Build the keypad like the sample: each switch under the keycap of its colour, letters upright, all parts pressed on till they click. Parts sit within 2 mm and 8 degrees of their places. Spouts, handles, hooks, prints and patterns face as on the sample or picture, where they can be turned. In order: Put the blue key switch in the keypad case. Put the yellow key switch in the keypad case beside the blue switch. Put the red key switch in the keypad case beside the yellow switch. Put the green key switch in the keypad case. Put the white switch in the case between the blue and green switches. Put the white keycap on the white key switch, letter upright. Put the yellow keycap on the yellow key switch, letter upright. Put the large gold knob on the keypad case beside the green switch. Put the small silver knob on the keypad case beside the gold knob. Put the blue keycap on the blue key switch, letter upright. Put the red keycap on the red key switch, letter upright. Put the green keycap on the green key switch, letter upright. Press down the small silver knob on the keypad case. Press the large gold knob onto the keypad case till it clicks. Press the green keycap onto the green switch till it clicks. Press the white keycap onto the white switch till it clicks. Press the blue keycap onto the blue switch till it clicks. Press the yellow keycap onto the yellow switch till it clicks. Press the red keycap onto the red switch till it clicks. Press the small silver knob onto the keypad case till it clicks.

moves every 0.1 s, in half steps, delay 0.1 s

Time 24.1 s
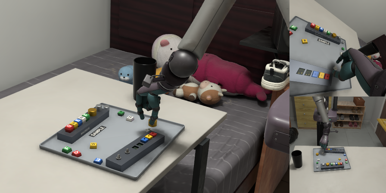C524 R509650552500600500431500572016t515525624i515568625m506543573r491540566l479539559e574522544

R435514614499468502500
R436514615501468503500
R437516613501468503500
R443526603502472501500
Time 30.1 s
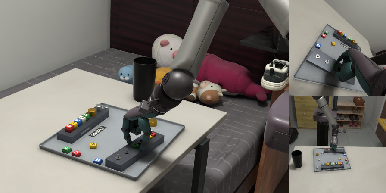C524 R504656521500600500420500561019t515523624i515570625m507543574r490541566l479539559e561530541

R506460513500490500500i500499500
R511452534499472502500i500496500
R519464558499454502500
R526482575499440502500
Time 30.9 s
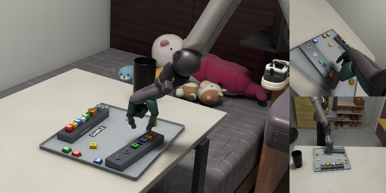C524 R509650538500600500402500517017t515525624i515569626m507543574r490541566l479539559e584525554

R530522581499434502500
R527540572500444500500
R520552550500460500500
R511554528500476500500
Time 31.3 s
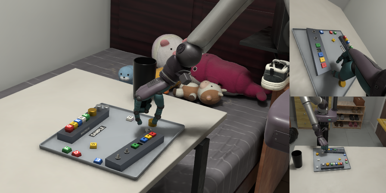C524 R513655551500600500402500480016t515525624i515569626m507543574r490541566l479539559e595536566

R505542510
R502524501
hold
hold
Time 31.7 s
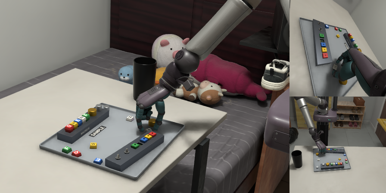C524 R514661554500600500404500473016t515525624i515569626m507543574r490541566l479539559e596541569

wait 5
R501498498
hold
hold
R503500499t500504500i500493500
R503502499
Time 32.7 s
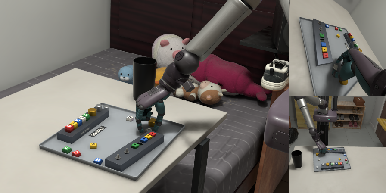C524 R514661554500600500404500473015t515526624i515568626m507543574r490541566l479539559e595541569

Rt500504500i500493499
Rt500504500i501493499
R501500498t500504500i501494500
R501496498t500501500i500498500
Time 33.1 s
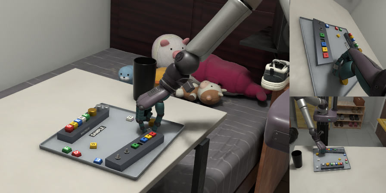C524 R514662554500600500404500473007t515530625i516560626m507543574r490541566l479539559e595542569

R501484496t500502499m500500499r500500499
R502466494500502500500i500499499m500500498r500500498l500500499
R499446485500514500500t500505499i500496499l500500498
R494436470500530500500m500500498r500500498
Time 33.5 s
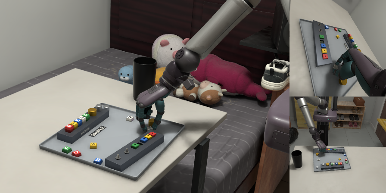C524 R514657553500600500403500475006t515530624i516560626m507544572r490541564l479539558e596537567

R486446450500546500500
R483464436500560500500
R482480427500568500500e429450433
R483486425502570501500e420460428
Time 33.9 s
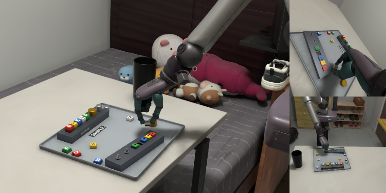C524 R511650543500600499400500506006t515531624i516560626m507544571r490541563l479539557e588526557

R485488426503570499500e415466424
R486490429501570498500
R487498431501566498500
R489512438501560498500
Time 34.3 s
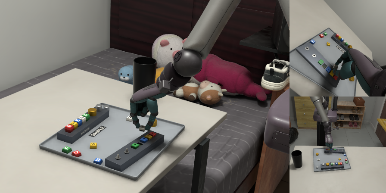C524 R508649531500600499411500546006t515531624i516560626m507544571r490541563l479539557e574522544

R494528457503542499500
R498536478
R501528492
R503514499
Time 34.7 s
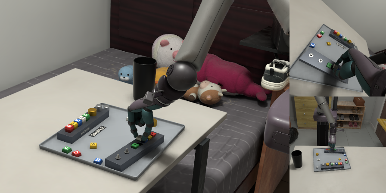C524 R507654526500600500421500561006t515531624i516560626m507544571r490541563l479539557e565526541

R503504499
hold
hold
R501502503499502502500
R499504502
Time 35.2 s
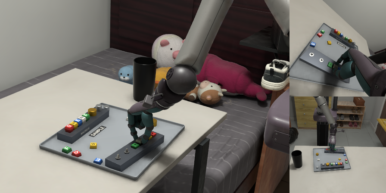C524 R507654526500600500421500561006t515531624i516560626m507544571r490541563l479539557e564527541

R501508503
R502512501500502500500
hold
hold
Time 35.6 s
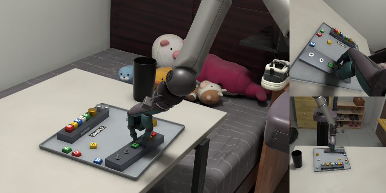C524 R506656526500600500422500562006t515531624i516559626m507544571r490541563l479539557e563529542

hold
Rt501503499m500500499r500500499l500500499
Rt500501500i500499500m500500499r500500499l500500499
Rt500499500i500501500m500500501r500500501l500500501
Rt500497500i500504500m500500501r500500501l500500501
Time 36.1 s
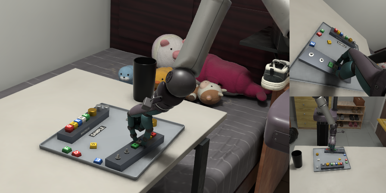C524 R506656526500600500422500562006t515530624i516559626m507544570r490540563l478539557e563529542

R502502501t500495500i499506500
Rt500492500i499512500m500500501r500500501l500500501
Rt500492500i499513500m500500502r500500502
Rt500493500i499512500l501500501
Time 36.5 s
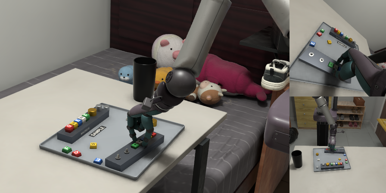C524 R506656526500600500422500562015t515525624i515566625m507544572r490540564l478539558e563529542

Ri500509500l501500501
R503500499t501496500i500503500m499500501r500500501
Ri500496500
Rm500500501
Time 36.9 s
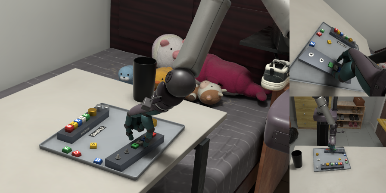C524 R506656526500600500422500562023t515521624i515575625m506544574r490540566l479539559e563529542

Rt500500501i500496500
R502498501t499504500
Ri500498500
Ri500497500m500500499r500500499
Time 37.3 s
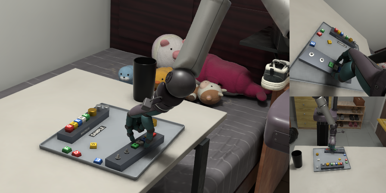C524 R506657526500600500422500562022t515521625i515572625m506544574r490540566l479539559e563529542

Rm500500498r500500498l500500499
Rm500500497l500500498
R502496501r500500498
R502482501m500500498
R502464505500494500500e525470496
R499458521500478500500t500502500i500501500m500500502r500500502l500500502
